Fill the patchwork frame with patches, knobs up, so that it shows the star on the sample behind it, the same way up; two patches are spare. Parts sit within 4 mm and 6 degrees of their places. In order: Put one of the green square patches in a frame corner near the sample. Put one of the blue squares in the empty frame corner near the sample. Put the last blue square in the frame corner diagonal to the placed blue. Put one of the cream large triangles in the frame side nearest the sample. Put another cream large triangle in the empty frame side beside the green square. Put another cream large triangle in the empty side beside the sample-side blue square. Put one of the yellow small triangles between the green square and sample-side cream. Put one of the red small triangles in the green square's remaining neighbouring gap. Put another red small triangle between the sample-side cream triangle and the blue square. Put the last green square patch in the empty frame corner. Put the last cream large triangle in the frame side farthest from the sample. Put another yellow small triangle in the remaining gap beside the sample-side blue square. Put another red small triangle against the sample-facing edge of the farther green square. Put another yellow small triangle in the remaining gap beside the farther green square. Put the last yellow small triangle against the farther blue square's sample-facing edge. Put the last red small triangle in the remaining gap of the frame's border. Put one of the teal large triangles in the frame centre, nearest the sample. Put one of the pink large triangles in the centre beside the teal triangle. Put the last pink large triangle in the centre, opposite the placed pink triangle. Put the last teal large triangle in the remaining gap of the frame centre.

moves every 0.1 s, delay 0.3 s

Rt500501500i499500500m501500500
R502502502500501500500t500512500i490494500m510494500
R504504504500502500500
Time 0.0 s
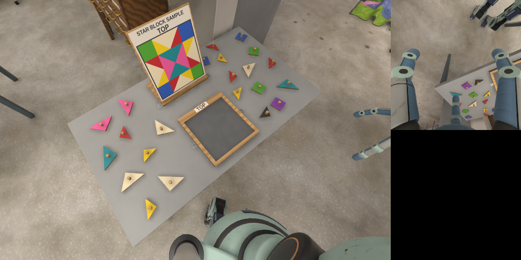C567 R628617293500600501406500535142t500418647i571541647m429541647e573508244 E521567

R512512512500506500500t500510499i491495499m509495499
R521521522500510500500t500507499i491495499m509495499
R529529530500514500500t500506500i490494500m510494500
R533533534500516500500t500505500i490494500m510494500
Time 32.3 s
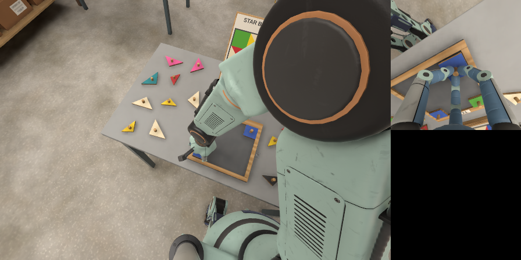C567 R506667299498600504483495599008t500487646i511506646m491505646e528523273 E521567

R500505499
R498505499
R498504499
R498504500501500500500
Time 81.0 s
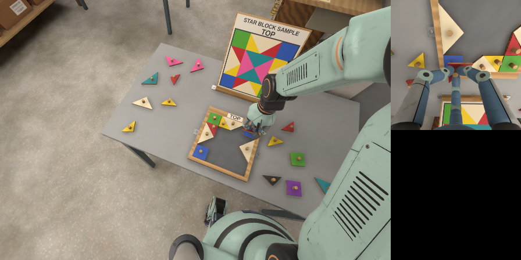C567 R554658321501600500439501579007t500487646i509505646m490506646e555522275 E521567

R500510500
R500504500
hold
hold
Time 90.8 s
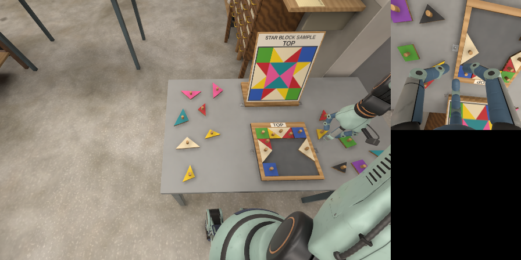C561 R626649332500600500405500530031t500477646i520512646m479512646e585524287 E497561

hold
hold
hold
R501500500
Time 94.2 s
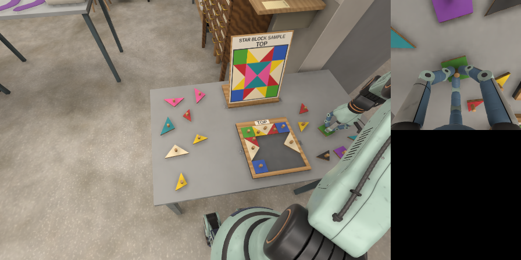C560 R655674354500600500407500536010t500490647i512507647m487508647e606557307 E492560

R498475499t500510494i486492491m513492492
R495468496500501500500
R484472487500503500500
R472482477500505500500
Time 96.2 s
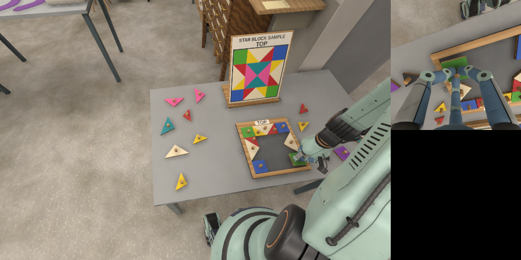C560 R607669314500600500422500563007t500491646i510506646m488507646e583525293 E492560

R502501499500498500500
R503502498500497500500
R503504499
R501505500500499500500
R501505499i487494493m513493493
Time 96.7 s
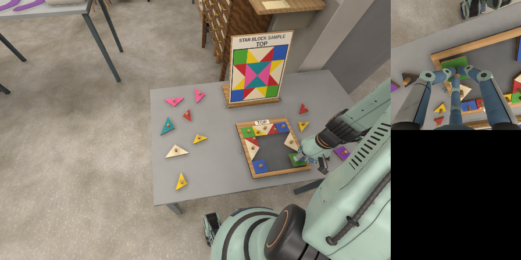C560 R608669314500600500421500561007t500491646i510506646m488507646e583525294 E492560

R502505499
R502504499
R502503500
R501502500
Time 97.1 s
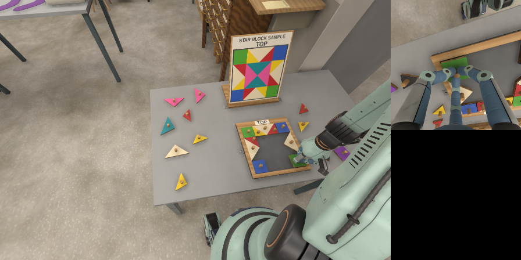C560 R609671314500600500420500560007t500491646i510506646m488507646e585527295 E492560

hold
hold
R500501500t500507497i490494494m511495494
R500502500t500503499i496498498m504498498
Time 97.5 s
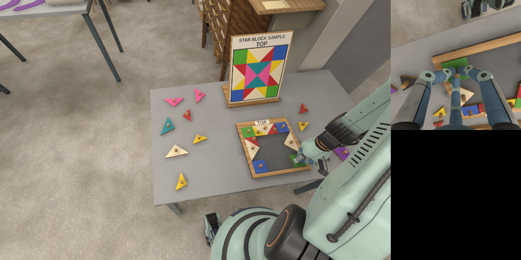C560 R609672314500600500420500560007t500491646i510506646m488507646e586528295 E492560

Rt500499500i501500500m499500500
R500500500t500497500i502502500m497501500
R500495500t500495500i504503500m496502500
R499488499t500487500i509506500m491506500
R498478499t500489500i508504500m493504500
R494471501m497502500
R479474502500501500500
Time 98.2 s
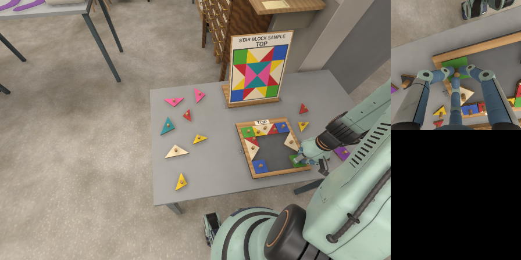C560 R609671314500600500420500560015t500486646i513508646m485508646e585527295 E492560

R463483503500502500500t500499501m500500501
R450492505500503500500
R441498506500503500500
R437500506500503500500
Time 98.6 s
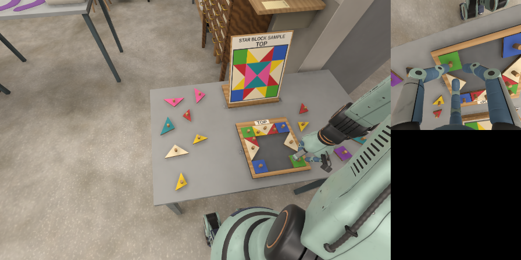C560 R605661314500600500421500561030t500477646i520512646m480511646e578520288 E492560

R436500507500504501500
R437500507500504501500
R437500506500503501500
R436500506500503501500
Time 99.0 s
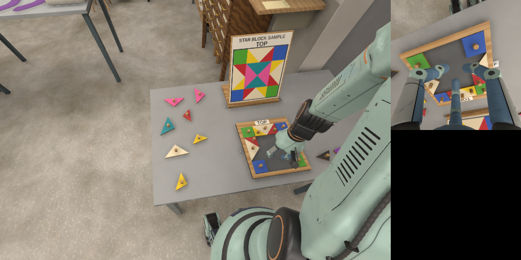C560 R577659316501600500424501565031t500476647i520512646m479512647e564516287 E492560

R436500506500504501500
R437501507501504501500
R437501507501503501500
R437501507500503501500
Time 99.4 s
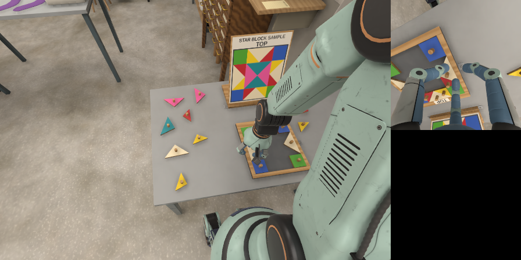C560 R550659319501600500427501569031t500476647i520512646m479512647e551515288 E492560

R436500507500503501500
R436500507500503501500
R435501507500504501500
R435501507500504502500
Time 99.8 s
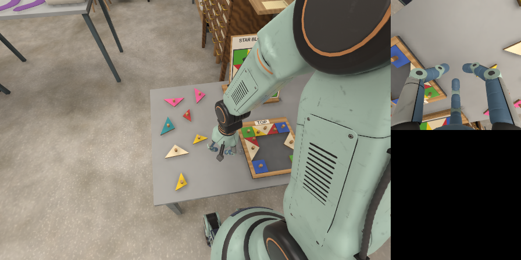C560 R526659321501600500431501572031t500476647i520512646m479512647e538517288 E492560

R437502506500503502500
R444505506500503501500
R455509505
R472513503500501501500
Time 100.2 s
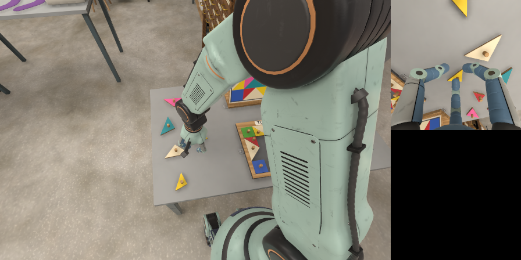C560 R495659323501600500435500576031t500476647i520512646m479512647e525521289 E492560

R487516502500501501500
R497512501
R500508500
hold
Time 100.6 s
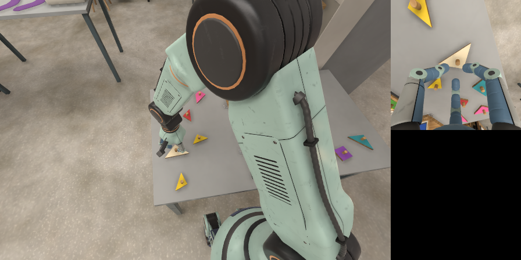C560 R479664325501600500437501578031t500476647i520512646m479512647e514528292 E492560

R500501500
hold
hold
R499507500t500506500i497498501m505497500
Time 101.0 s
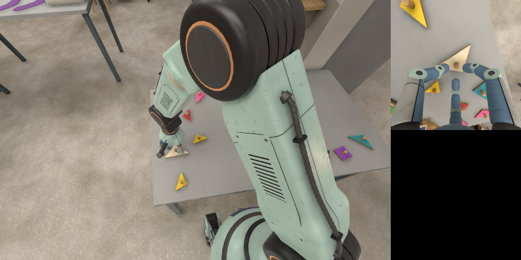C560 R478667325500600500437500578031t500476647i520512646m479512647e512530294 E492560

R498515501
R498517501t500506500i496498500m505497500
R500514500t500506500i495497500m505497500
R501510500t500506500i495497500m505497500
R500505500t500506500i495497500m506497500
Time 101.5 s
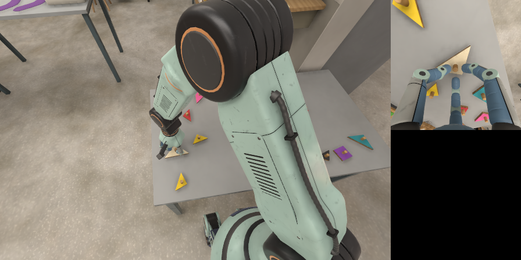C560 R478671325500600500437500578023t500482647i518510647m483509647e511532295 E492560

Rt500506499i495497499m506497499
Rt500506499i495497499m506497499
Rt500503498i496498498m505497497
R500499500t500507496i491495495m510494494
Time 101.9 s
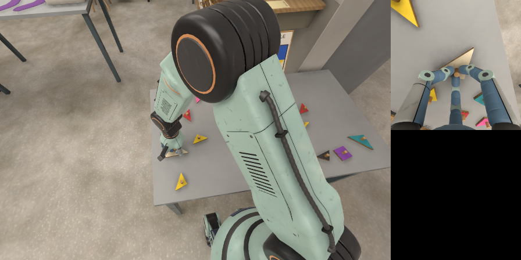C560 R478674325500600500437500578011t500488647i513508647m488507647e509535297 E492560

R500494500t500511494i486492491m514492491
R501487500t500511494i485492491m514492491
R502475499i486492492m514492491
R506467499t500507496i490495495m510495494
R520472497
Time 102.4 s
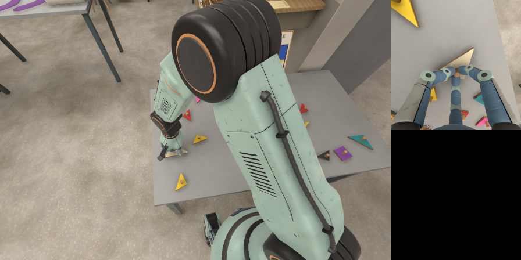C560 R478674325500600500437500578007t500490647i512507647m490506647e509535297 E492560

R535482496500501500500
R548491494
R556497493
R559500493499501499500
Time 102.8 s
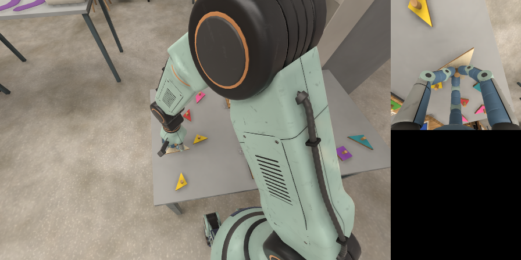C560 R482662325500600500437500578007t500490646i512507647m490506647e516526291 E492560

R561500494t500509496i488493493m512493493
R559500494500501500500t500510495i487493492m514492492
R559500494500501500500i486492492
R560500493500501499500m515492491
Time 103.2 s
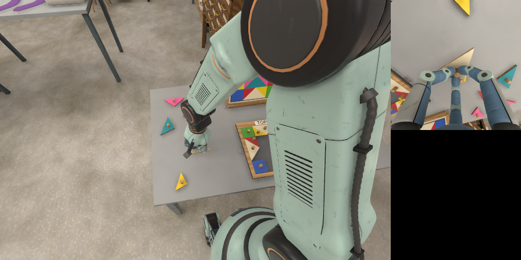C560 R505660322500600500439500579007t500490646i512507647m490506647e528520289 E492560

R561500493500501499500
R559500493500501499500
R559500493500501499500
R560500492500501499500
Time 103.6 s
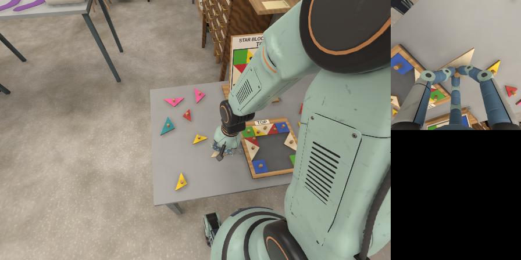C560 R527659320499600500440499580007t500490646i511506646m490505647e541516288 E492560

R560500490500501499500
R560500489500501499500
R559501489499501499500
R551506489499501499500
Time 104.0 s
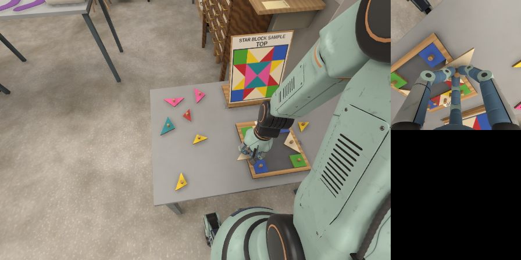C560 R556659316499600500441499581007t500490646i511506646m490505647e553515287 E492560

R541512490500501499500
R526518494
R512522498
R503518500t500508496i488494494m512494493
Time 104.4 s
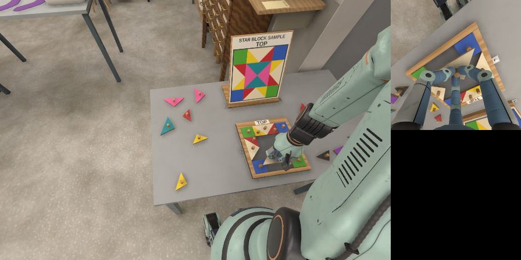C560 R581660312499600500442499582007t500490646i511506646m490505647e565516287 E492560

R500510500t500507497i490495495m510495495
R500505499
hold
Rm511495494
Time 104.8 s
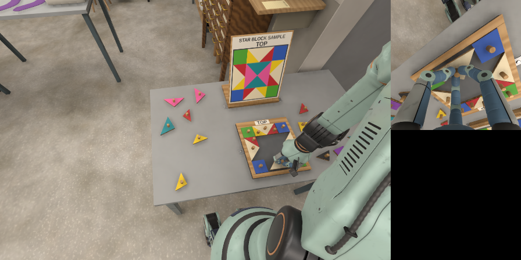C560 R588668310500600500443500582007t500490646i512506646m490505647e572521293 E492560

hold
hold
R501501501
R502502501500499500500
R502504500
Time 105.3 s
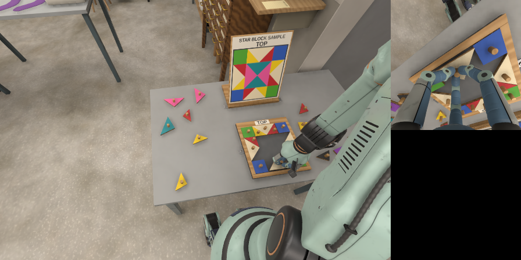C560 R588669310500600500443500582007t500490647i512507647m490506647e573522294 E492560

R501505499
R500505499
R500504499
R500504499
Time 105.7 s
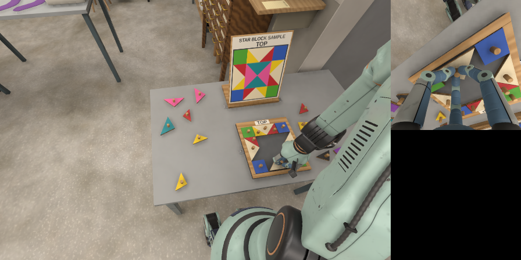C560 R589670310500600500442500581007t500490647i512507647m490506647e574523295 E492560

R500503498
R500502499
hold
hold
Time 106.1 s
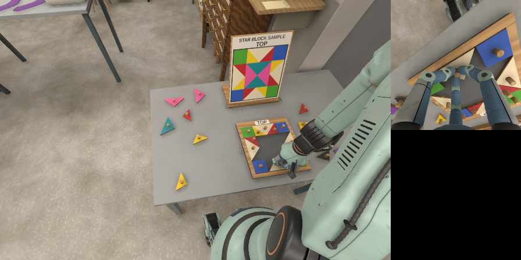C560 R589672310500600500442500581007t500490647i512507647m490506647e575524296 E492560

Rt500505497i492496496m508496496
R500501500t500502499i497499499m503499499
Rt500499500i501501500m499501500
R500499500t500497500i503502500m497502500
R500494500t500495500i504502500m496502500
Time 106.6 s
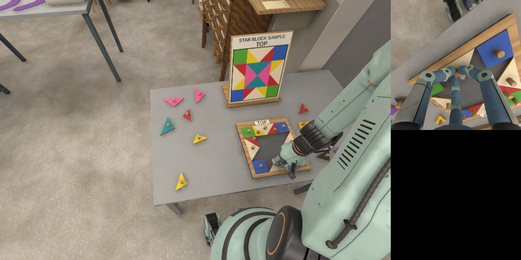C560 R589673309500600500442500581008t500490647i512507647m490506647e575525297 E492560

R500488501t500487500i510506500m490506500
R501478502t500489500i506504500m492505500
R504472504
R512475513500501500500t500499500
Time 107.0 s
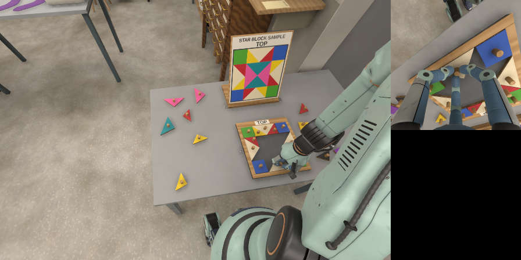C560 R589671309500600500442500581016t500485647i515509647m486508647e575524296 E492560

R520483524500502500500
R526493533499502500500
R531498540499503500500i500499500
R533500543500503500500
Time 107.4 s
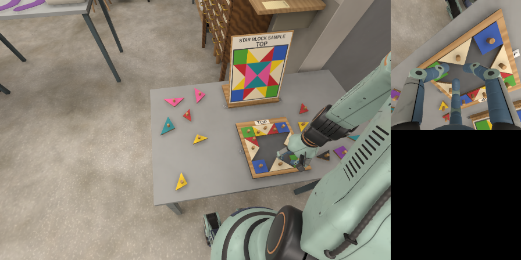C560 R591661313500600501442500582032t500476647i520512647m479512647e571518288 E492560

R533500543501503500500
R533500542501503500500m501500500
R533500542500503499500
R533501542500503499500
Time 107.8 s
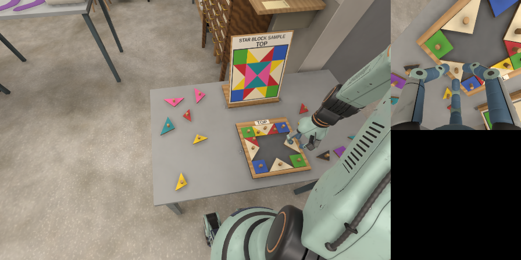C560 R605659331500600500446500584031t500477647i521512647m479512647e576522293 E492560

R532502541501502499500
R528504536501502500500
R523508529501502500500
R514513518
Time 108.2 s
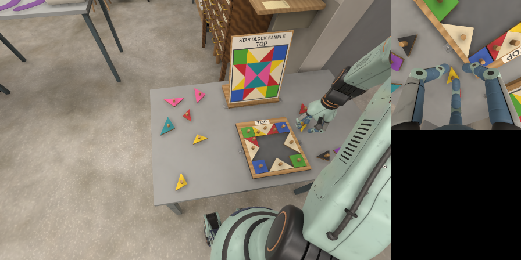C560 R619659349500600499450501586031t500477647i520511647m480512647e583532301 E492560

R506516508
R501512502
R500507501
R500503500
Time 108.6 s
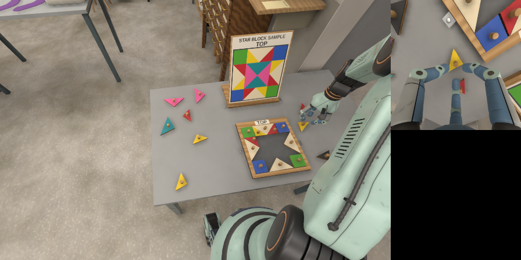C560 R627664360499600500451500587031t500477647i520511647m480512647e589542308 E492560

hold
hold
R500508500t500505500i495498500m505497500
R500515500
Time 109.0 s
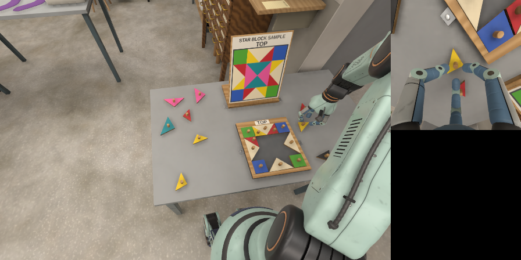C560 R628666360500600500451500587031t500477647i520511647m480512647e590544309 E492560

R500517501t500505500i495497500m505497500
R500514501t500505500i495497500m505497500
R500510500t500505500i495497500m505497500
R500505500t500505500i495497500m505497500
